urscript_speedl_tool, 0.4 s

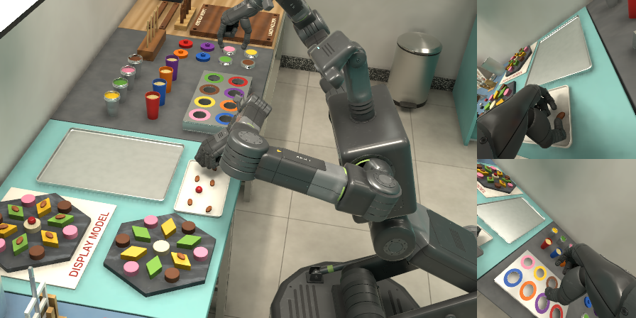R 49 873 1747, 1 100 0, -100 1 -1, 32, tips 15 14 124, 15 79 126, 6 44 74, -10 40 66, -21 39 59. L 13 1126 1469, 1 100 0, 96 -1 29, 9, tips 18 -30 106, 18 -64 107, 6 -43 74, -10 -40 66, -21 -39 60. Base. Camera 1139, 4 60 80, 100 -7 0

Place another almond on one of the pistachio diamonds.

speedl(in_tool([0.000, 0.000, 0.000, 0.00, 0.00, 0.00]), a=5) # right
rq_move(170) # right
set_thumb([0.000, 0.000, 0.000]) # right
set_index([0.000, 0.000, 0.000]) # right
set_middle([0.000, 0.000, 0.000]) # right
set_ring([0.000, 0.000, 0.000]) # right
set_little([0.000, 0.000, 0.000]) # right
speedl(in_tool([0.000, -0.001, 0.028, 0.00, 0.00, 0.00]), a=5) # left
rq_move(247) # left
set_thumb([0.000, -0.006, 0.001]) # left
set_index([0.001, 0.013, 0.001]) # left
set_middle([0.000, 0.000, 0.000]) # left
set_ring([0.000, 0.000, 0.000]) # left
set_little([0.000, 0.000, 0.000]) # left
set_base([0.000, 0.000, 0.000])
